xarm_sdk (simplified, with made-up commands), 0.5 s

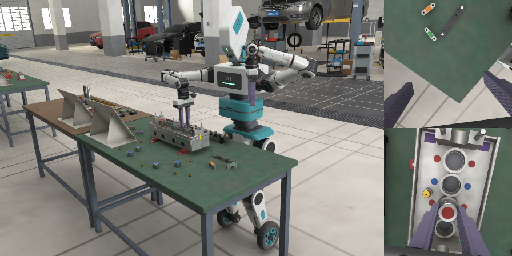R 415 -121 146, 0 0 -100, 100 -1 0, 33. L 330 334 351, 0 0 -100, -71 -71 0, 128. Base. Camera 1667 1447 763, -61 -73 -30, -76 65 -5
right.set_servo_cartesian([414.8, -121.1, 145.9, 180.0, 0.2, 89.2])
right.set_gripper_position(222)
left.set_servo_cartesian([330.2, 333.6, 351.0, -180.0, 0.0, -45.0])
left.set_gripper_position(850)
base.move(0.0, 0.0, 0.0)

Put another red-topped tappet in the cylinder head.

right.set_servo_cartesian([414.8, -121.2, 134.0, 180.0, 0.2, 89.2])
right.set_gripper_position(156)
base.move(-0.1, 0.0, 0.0)
